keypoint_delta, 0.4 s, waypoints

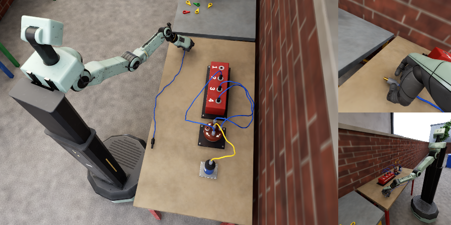R 39 1468 1348, 6 97 25, 99 -3 -14, 15, tips 22 32 129, 23 80 130, 8 52 88, -13 49 78. Base. Camera 2345, -5 88 48, 100 6 0

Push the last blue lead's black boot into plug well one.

R450486483505500500496501501t500501500i500501500m500500501r500500502
